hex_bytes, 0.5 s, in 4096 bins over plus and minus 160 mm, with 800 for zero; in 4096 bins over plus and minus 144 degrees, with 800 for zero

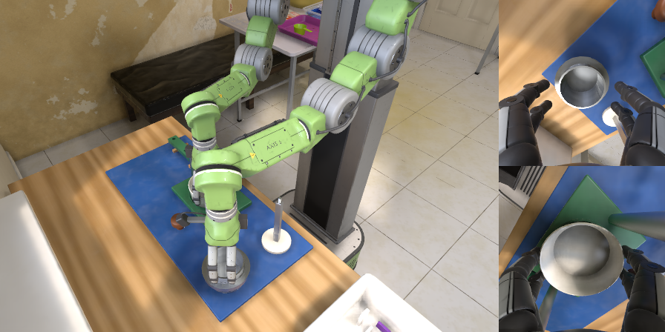R -116 706 689, 0 100 0, -14 0 -99, 114, tips 19 -66 148, 18 64 147, -18 63 147, -18 -64 147. L -55 663 432, 0 100 0, 3 0 100, 98, tips 18 57 147, 18 -57 147, -18 -57 147, -18 57 147. Base. Camera 770, 0 68 74, 100 0 0

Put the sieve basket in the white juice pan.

7F07EC7BC8018008120047F37DE7F38008377FF80083F7F38007C98008087FF82780080080038B800800800800800800800800800800800800800800800
